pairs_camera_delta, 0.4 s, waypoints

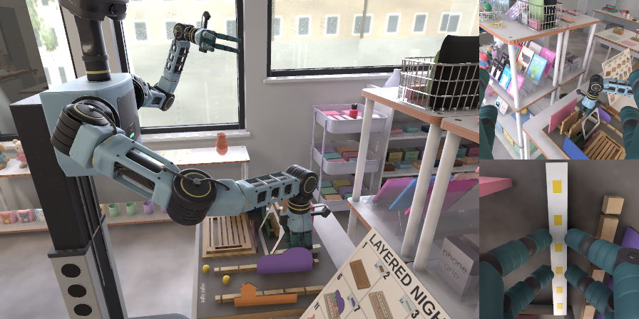R 164 256 882, 3 92 39, 17 38 -91, 9, tips 19 -13 130, 19 12 130, -19 12 130, -19 -12 130. L -51 -408 1086, 74 42 -52, -64 22 -74, 112, tips 19 66 131, 19 -66 131, -19 -66 131, -19 66 131. Base. Camera 637, -2 -92 -39

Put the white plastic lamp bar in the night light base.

R: position x=-3 y=-102 z=-43 grip=-9 thumb thumb_x=+0 thumb_y=+8 thumb_z=-4 index index_x=+0 index_y=-14 index_z=-7 middle middle_x=+0 middle_y=-15 middle_z=-7 ring ring_x=+0 ring_y=+15 ring_z=-7 | L: position x=+0 y=+0 z=+0 rotation rx=+0.1 ry=+0.0 rz=+0.0 | base forward=+0 left=+0 turn_left=+0.0
